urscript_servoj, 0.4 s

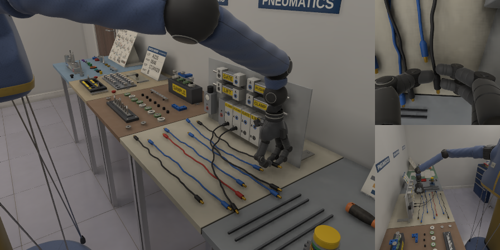R joints 80 55 -108 70 -64 0 110, 805 -633 34, 1 -5 -100, 100 -5 1, 5, tips 0 -17 158, 15 6 160, -15 16 160. Torso joints 871. Base. Camera 42 -1212 639, 51 74 -43, 82 -58 -3
servoj([1.4032, 0.9554, -1.8887, 1.2218, -1.1115, -0.0031, 1.9135])
rq_move(246)
set_thumb([0.000, -0.017, 0.158])
set_index([0.015, 0.006, 0.160])
set_middle([-0.015, 0.016, 0.160])
set_torso([0.871])
set_base([0.000, 0.000, 0.0000])

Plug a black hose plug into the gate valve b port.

servoj([1.4880, 1.0583, -1.8802, 1.4057, -1.1427, -0.0352, 1.7167])
rq_move(255)
set_thumb([0.000, -0.013, 0.156])
set_index([0.015, 0.002, 0.158])
set_middle([-0.015, 0.010, 0.158])
set_base([0.000, 0.000, 0.0001])
